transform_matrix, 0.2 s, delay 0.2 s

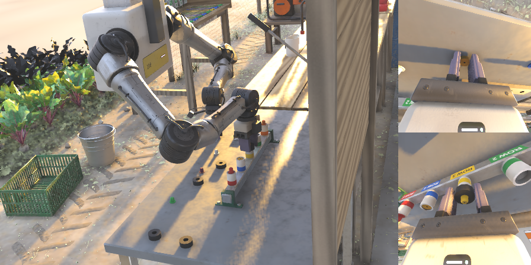R 427 -68 99, 0 0 -100, 27 96 0, 38. L 219 183 15, 0 0 -100, 5 100 0, 20. Camera 855 -1532 837, -35 85 -40, 94 33 -12
right matrix: -0.962 0.272 -0.003 0.427 0.272 0.962 0.001 -0.068 0.003 0.000 -1.000 0.099; gripper: 0.038
left matrix: -0.999 0.046 -0.005 0.219 0.046 0.999 0.005 0.183 0.005 0.004 -1.000 0.015; gripper: 0.020

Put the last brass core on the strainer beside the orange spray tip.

right matrix: -0.556 0.831 -0.002 0.428 0.831 0.556 0.003 -0.069 0.003 0.000 -1.000 0.102; gripper: 0.026
left matrix: -0.999 0.045 -0.002 0.219 0.045 0.999 0.004 0.182 0.003 0.004 -1.000 0.015; gripper: 0.016
